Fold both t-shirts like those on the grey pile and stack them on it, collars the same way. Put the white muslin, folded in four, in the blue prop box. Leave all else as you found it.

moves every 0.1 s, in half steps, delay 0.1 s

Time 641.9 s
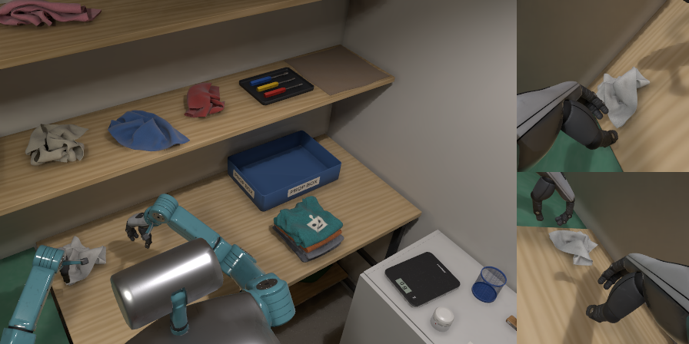C540 R413795507497600496417499556044t515517624i521576625m504576625e494784478 L358806480501600499542499409034t515478624i521428625m504429625e360780390

hold
L498500499500500500500
hold
L500500500500502500500
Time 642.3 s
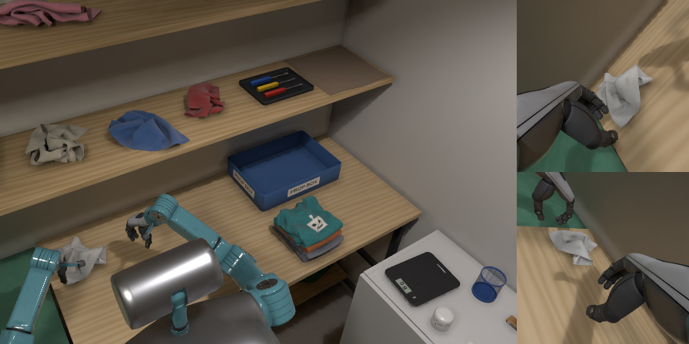C540 R413795507497600496417499556044t515517624i521576625m504576625e494784478 L356807480500600500540500409034t515478624i521428625m504429625e359780389

L499500502502508501500t500496500i500502500m500501500
L499500502504514500500t500499500i500501500
L497502501507518500500t500497500i500502500
L497502501507520500500t500501500i500500501
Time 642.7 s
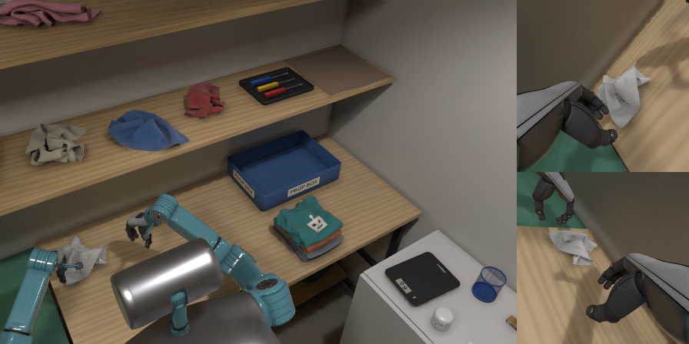C540 R413795507497600496417499556044t515517624i521576625m504576625e494784478 L356807481499600502534502406031t515476624i521429625m504430625e358780388

L496504502509520501500m500499500
L496504502509522501500i500499500
L496506502509524501500
L494506501509526501500
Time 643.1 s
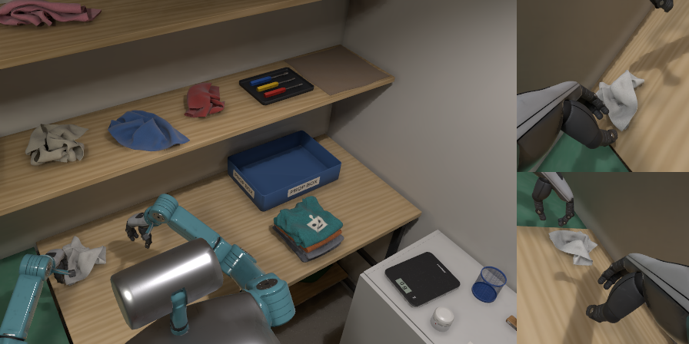C540 R413795507497600496417499556044t515517624i521576625m504576625e494784478 L355807481500600508518508402032t515477624i521429626m504429625e357781384

L494508501510526499500
L496508502512528500500
L496510502511528502500
L496510502511528502500
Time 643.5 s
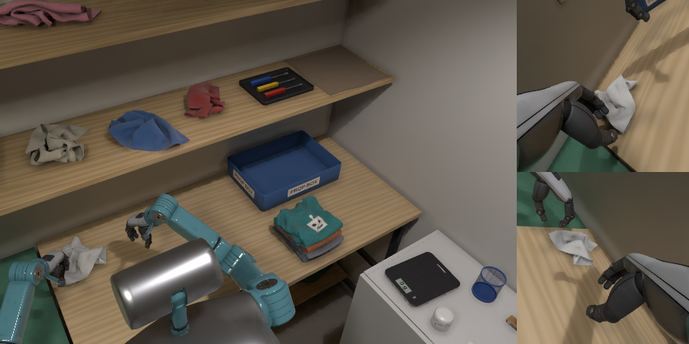C540 R413795507497600496417499556044t515517624i521576625m504576625e494784478 L354809482501599516498516401033t515477624i521429625m504429625e356781381

L496512502510526499500
L496512502510526499500
L498514503511526498500
L498516503509526496500
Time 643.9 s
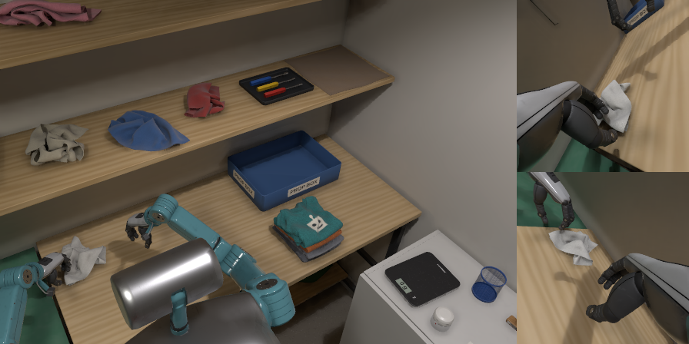C540 R413795507497600496417499556044t515517624i521576625m504576625e494784478 L353811483505597522479523405033t515477624i521429625m504429625e356782381

L496518502509526496500
L498518503508524498500
L498520503507522497500
L498520503507522497500
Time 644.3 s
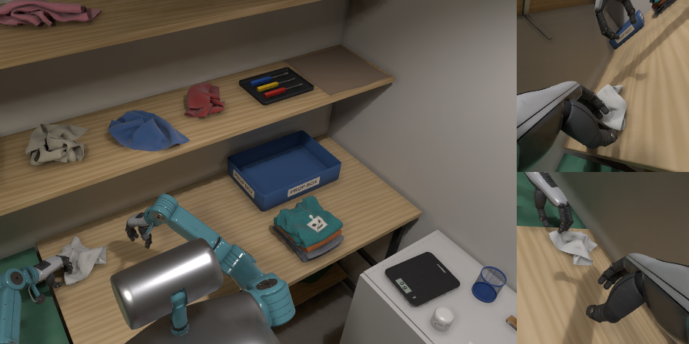C540 R413795507497600497417499556044t515517624i521576625m504576625e494784478 L353815484512595527462530412033t515477624i521429625m504429625e358783383

L497518501506520499500
L497516501506516499500
L499510502
hold
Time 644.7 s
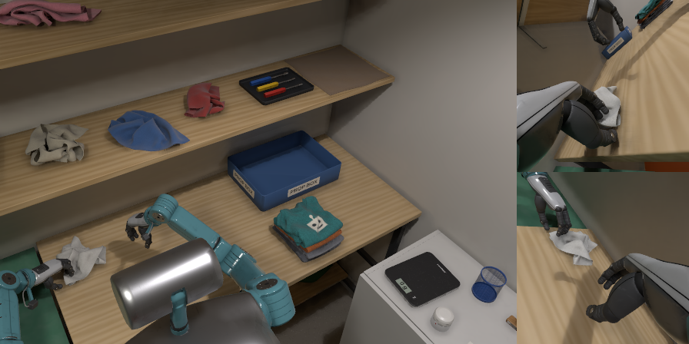C540 R413795507497600497417499556044t515517624i521576625m504576625e494784478 L353819484518594529452534419033t515477624i521429625m504429625e360782388

L500500500500500500500
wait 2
L500502500
L500506500
L498508499
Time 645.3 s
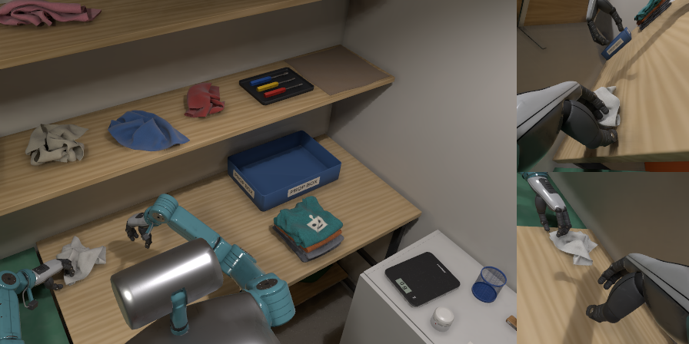C540 R413795507497600496417499556044t515517624i521576625m504576625e494784478 L353819484518594529452534420033t515477624i521429625m504429625e361782389

L498506499
L500504500
Lt500501501
Lt500502501
hold
Lt500499500i500503500m500502500
L502506501t500496500i500505500m500504500
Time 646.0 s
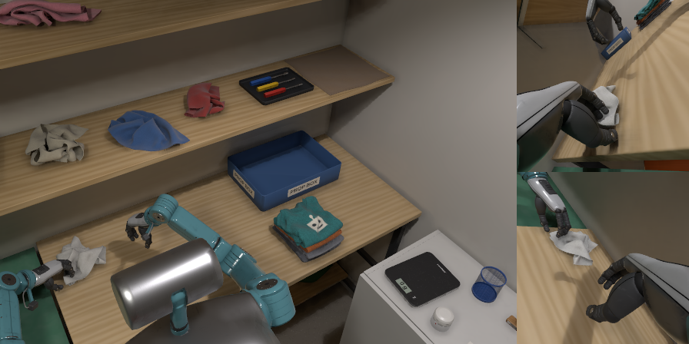C540 R413795507497600496417499556044t515517624i521576625m504576625e494784478 L353820484518594529452534419032t515476624i521429625m504429625e361782389

L502506504i500505500m500504500
L504506505t500496500i500506500m500504500
L504504505t500497500i500506500m500504500
L504504505t500497500i500506500m500504500
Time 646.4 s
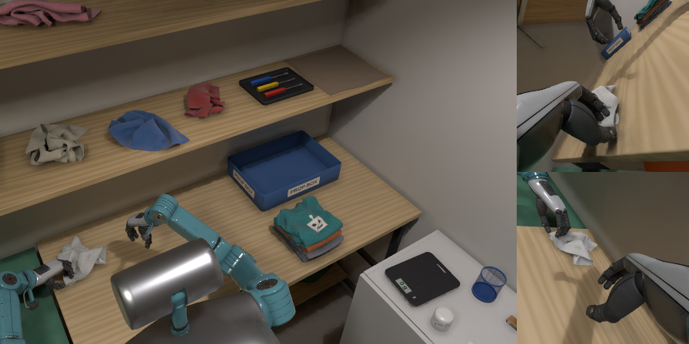C540 R413795507497600496417499556044t515517624i521576625m504576625e494784478 L353820485518594529452534419021t515471624i521436626m504434625e361782389

L503504507t500497500i500506500m500504500
L503504507t500497500i500506500m500504500
L504504505t499497500i500506499m500504500
L504504505t499497500i500506499m500505500
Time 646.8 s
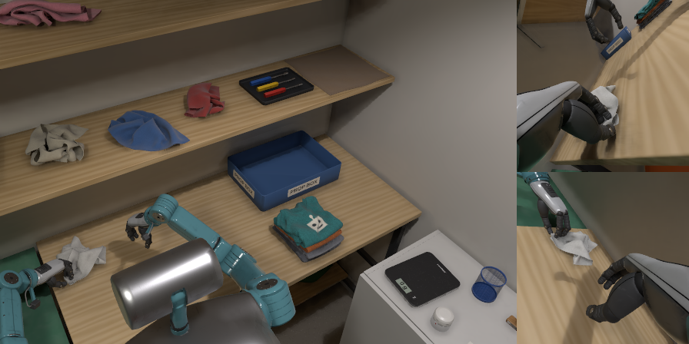C540 R413795507497600497417499556044t515517624i521576625m504576625e494784478 L354821486518594529452534419011t516467624i521443626m504439625e362782390

Lt500497500i500505500m500505500
L502504504t500497500i500504500m500505500
L502504504t500497500i500505499m500505500
L502502504t500497501i500505499m500505500
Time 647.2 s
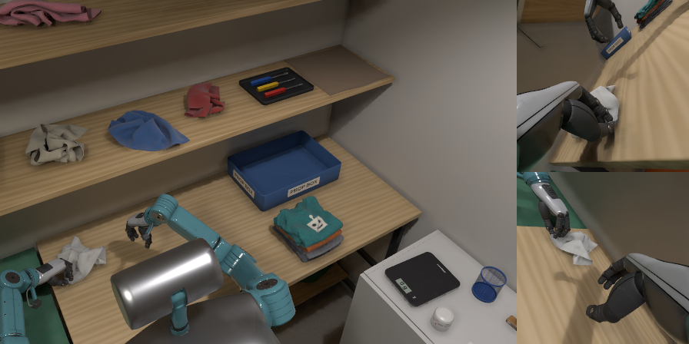C540 R413795507497600497417499556044t515517624i521576625m504576625e494784478 L354821487518594529452534419002t515463624i521449626m504445625e362782391

Lt500496500m500505500
Lt500495500m500505500
Li499502499
Lt501484495i498511496m500505498
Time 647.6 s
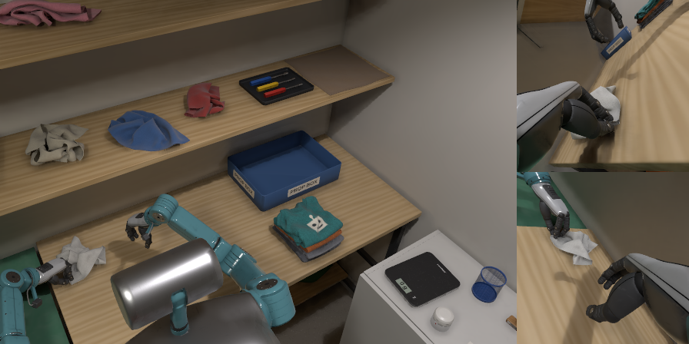C540 R413795507497600497417499556044t515517624i521576625m504576625e494784478 L355821487518594529452534419000t515463625i522449626m504450626e362782391

Lt503471488i497520491m501509495
Lt505462480i497526486m501512492
hold
hold
Lt505464481i496526486
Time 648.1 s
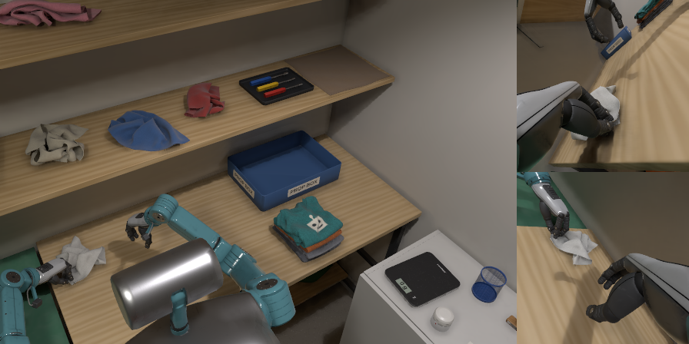C540 R413795507497600496417499556044t515517624i521576625m504576625e494784478 L355821487518594529452534419000t514461625i522450626m504451625e362782391

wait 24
Lm501512493
hold
hold
hold
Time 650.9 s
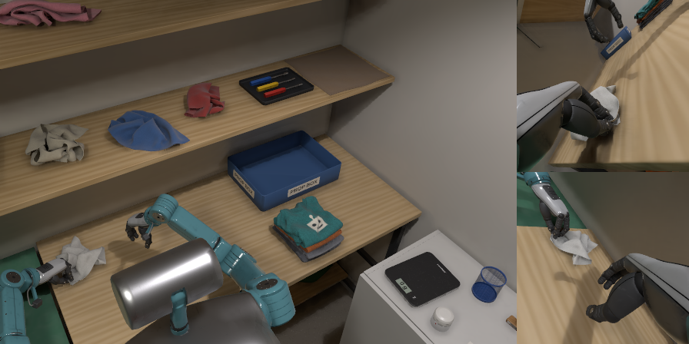C540 R413795507497600496417499556044t515517624i521576625m504576625e494784478 L355821487518594529452534419000t514460624i522450625m503451625e362782391

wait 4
L500494500
L500488500
L500480500
L501478498
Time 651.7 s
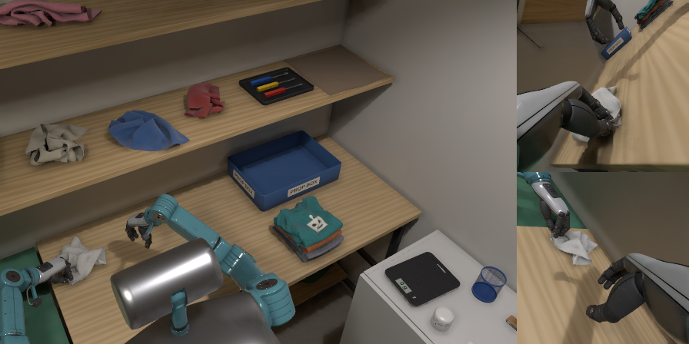C540 R413795507497600496417499556044t515517624i521576625m504576625e494784478 L355819487518594529452534419000t514460624i522450625m503451625e362782391

L503476499
L503476499500498500500
L504474498
L505474496501498498500e486496484
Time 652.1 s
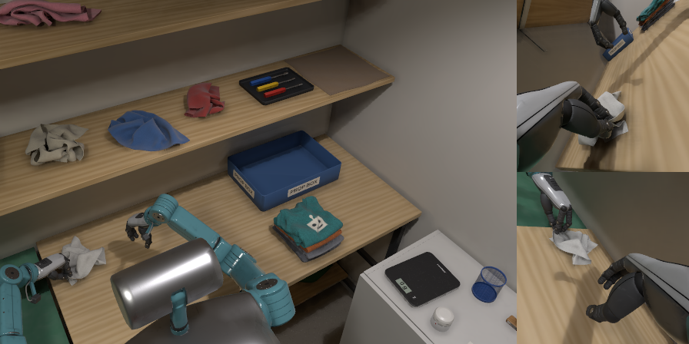C540 R413795507497600496417499556044t515517624i521576625m504576625e494784478 L355814487517594529452534419000t514460624i522450625m503451625e361781390

L505474496501496498500
L506474494
L507476493501498498500
L509478494502498497500
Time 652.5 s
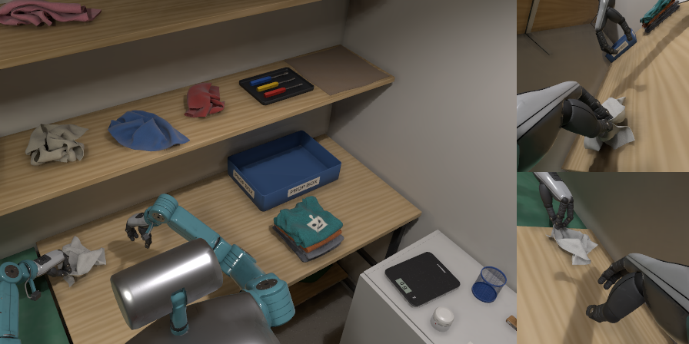C540 R413795507497600496417499556044t515517624i521576625m504576625e494785478 L356809485517594530454535418000t514460624i522451625m503451625e358781387

L509480494
L510482492503498499500
L509482494503498499500
L506486494
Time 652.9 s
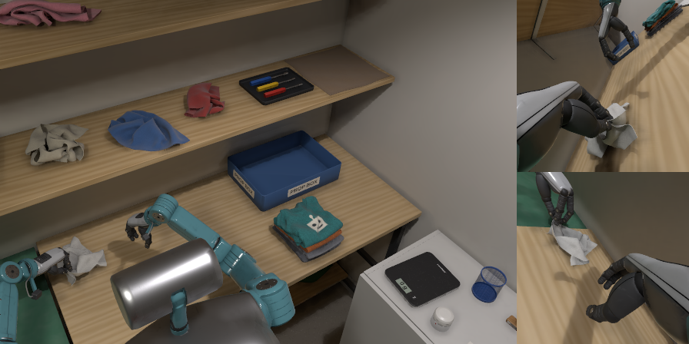C540 R413795507497600496417499556044t515517624i521576625m504576625e494785478 L359804484518593532456537418000t513458624i522451625m502450625e357781384

L502490497500498500500
L501498498
hold
hold
